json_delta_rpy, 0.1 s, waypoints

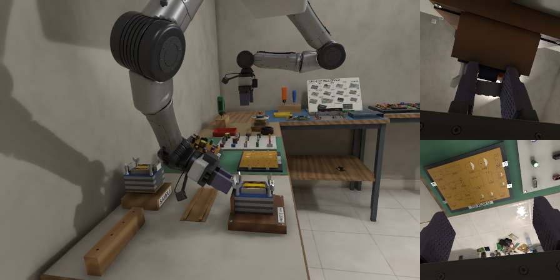R 143 -260 253, 0 0 -100, 1 -100 0, 94. L 111 240 89, -86 -1 -51, 7 -99 -10, 29. Base. Camera -59 857 379, 32 -92 -25, -95 -31 -7

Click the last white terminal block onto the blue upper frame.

{"right": {"position": {"x": 0.0, "y": 0.0, "z": 0.2}, "rotation": {"roll": -0.1, "pitch": 0.2, "yaw": -0.3}}, "left": {"position": {"x": -2.7, "y": 1.3, "z": 0.0}, "rotation": {"roll": -0.1, "pitch": -0.2, "yaw": 0.2}, "grip": 0.00}}
